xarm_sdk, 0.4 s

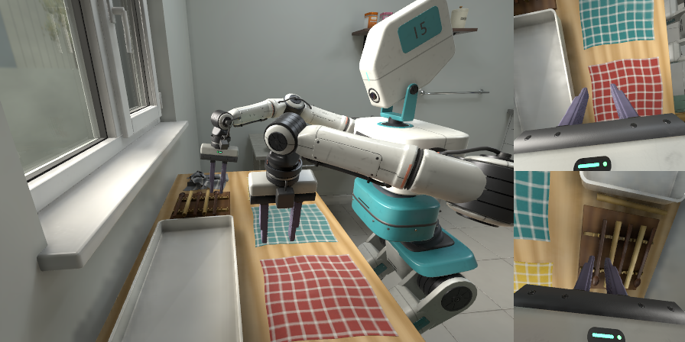R 639 -139 74, 14 0 -99, 99 2 14, 24. L 474 271 132, 0 -26 -97, -100 -2 0, 52. Base. Camera 561 803 485, -7 -94 -34, -100 8 -1
right.set_servo_cartesian([638.7, -139.2, 73.9, 172.1, 0.2, 90.9])
right.set_gripper_position(157)
left.set_servo_cartesian([473.7, 270.6, 131.6, 179.9, -15.1, -89.1])
left.set_gripper_position(344)
base.move(0.0, 0.0, 0.0)

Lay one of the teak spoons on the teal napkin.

right.set_servo_cartesian([639.8, -139.8, 68.2, 172.0, 0.2, 91.0])
left.set_servo_cartesian([473.8, 270.2, 131.8, 180.0, -15.0, -89.3])
